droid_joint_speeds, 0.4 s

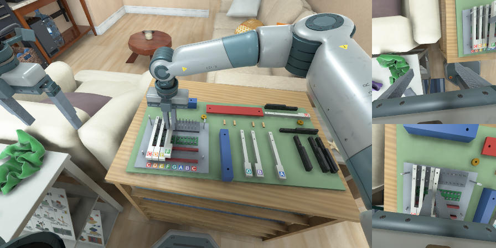R joints 96 3 -104 94 -85 76 -89, 532 103 84, 0 0 -100, -1 -100 0, 11. L joints 114 78 -95 133 -74 100 -124, 395 400 236, 0 0 -100, 0 -100 0, 128. Torso joints 666. Base. Camera 132 10 586, 64 6 -77, 9 -100 0

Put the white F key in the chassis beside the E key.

[-0.02, 0.00, -0.01, -0.01, -0.01, 0.00, -0.08, 1.00, 0.00, 0.00, 0.00, 0.00, 0.00, 0.00, 0.00, 0.00, 0.000, 0.000, 0.000, 0.000]
